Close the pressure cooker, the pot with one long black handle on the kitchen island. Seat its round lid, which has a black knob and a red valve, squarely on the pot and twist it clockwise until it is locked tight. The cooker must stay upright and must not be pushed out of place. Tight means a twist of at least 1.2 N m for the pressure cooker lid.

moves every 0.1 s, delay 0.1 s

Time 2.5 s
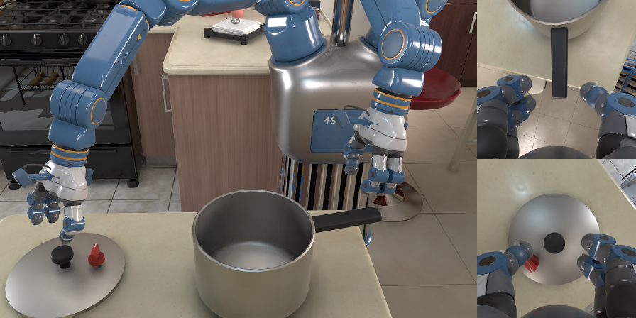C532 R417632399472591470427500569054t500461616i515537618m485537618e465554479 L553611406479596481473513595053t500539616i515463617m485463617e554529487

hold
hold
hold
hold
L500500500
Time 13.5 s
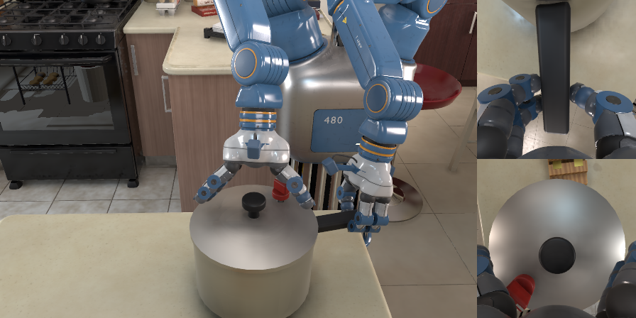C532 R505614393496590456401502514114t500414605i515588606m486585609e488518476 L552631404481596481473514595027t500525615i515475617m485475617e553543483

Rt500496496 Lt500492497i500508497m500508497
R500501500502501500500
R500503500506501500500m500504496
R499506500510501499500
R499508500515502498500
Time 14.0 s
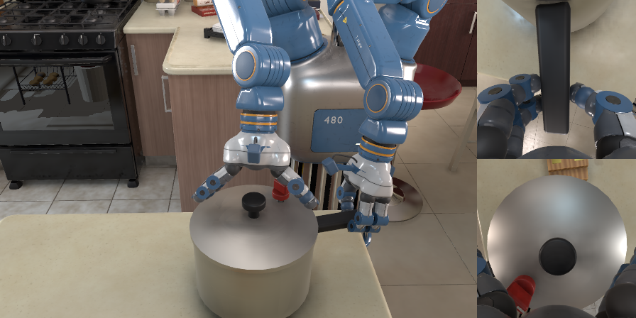C532 R505615393496593464401502516114t500410601i515590603m485589605e487521474 L552631404481596481473514595027t500525615i515475617m485475617e553543483

R500510500518502498500m500502498
R500511500518502497500
R500510501517502497500
R500509501515502498500
R500509500510502499500
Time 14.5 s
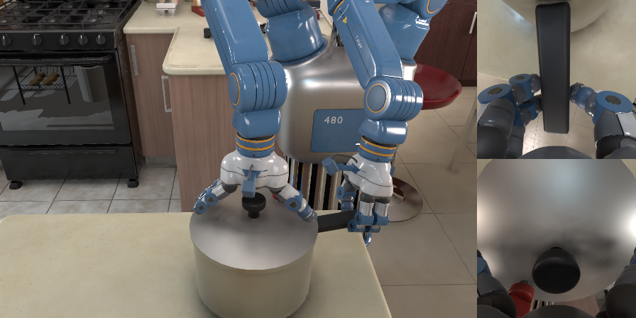C532 R505621393499600496402500520114t500409601i515590603m485591603e490537465 L552631404481596481473514595027t500525615i515475617m485475617e553543483

R500510500505501499500
R500510501501500500500
R500513502
R500517501t500499499 Lt500494497i500507497m500507497
R500520501
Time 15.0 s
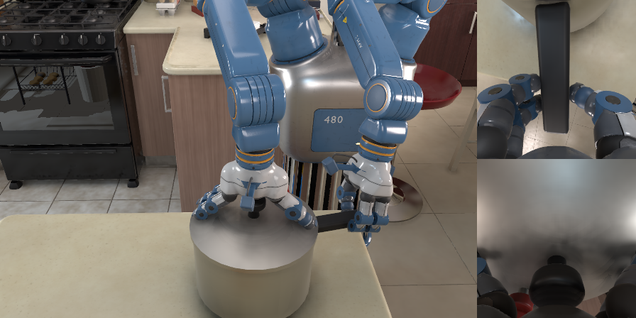C532 R505623392500600499402500521114t500408600i515592602m485593601e492541463 L552631405481596481473514595027t500525615i516475617m485475617e553543483

R500521502501502500500i501500500
R499520502501506499500i501499501m500497502 Lt500494498m499507497
R498520502502510499500 Li499508497m499508497
R498520502502514499500t500502502i501498502m500496503
R498520502501517499500i501497503m500496504
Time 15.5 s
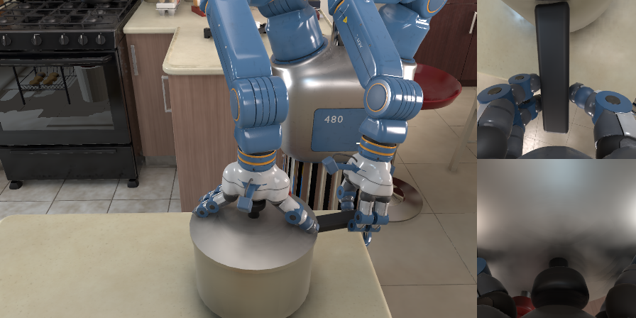C532 R506624392499600499406499534114t500407598i515593601m485593600e493541463 L552631405480596480473514595027t500525615i516474617m485474617e553543483

R498520502501518499500t500502503
R498520502501517499500m500495504
R498520502501517499500t500503503i500496504m500495504 Lt500495498i499507497m499507497
R498520502501518498500m499494504 Lt500496498
R498520502501519498500i499495504m499494504
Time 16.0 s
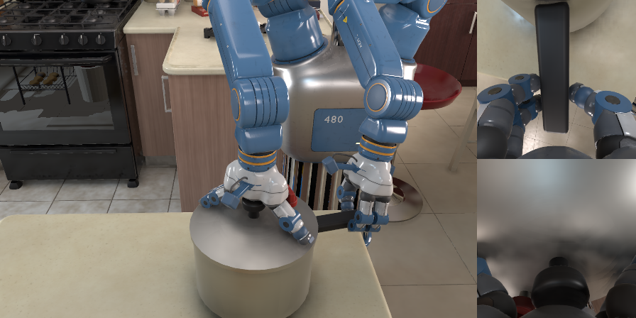C532 R506624392499600499421500562114t500408599i516593601m486593600e494540463 L552631405480596480473514595027t500525615i515474617m485474617e553543483

R498520502501517499500t500503503m499493504
R498520502501514499500t500503504i498495505m498493505
R498520502501512498500m498493504
R498520502501512498500i497495505m497493504
R498520502500512498500t500505505i497494505m497494503e501505498
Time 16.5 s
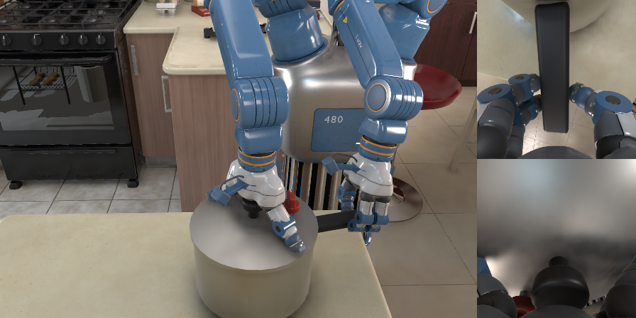C532 R506624392498600500434499575114t500407598i517593601m486593600e495540462 L552631405480596481473514595028t500525615i515474617m485474617e553543483

R498519502500512499500m497494502e501504499
R498520502500512499500m496495502
R498520502500513498500t500505505i496494505m496495501
R498520502501515498500i496494505m496496501 Lt500495498i499508497
R500520503500515498500t500506506i495494505m496496501
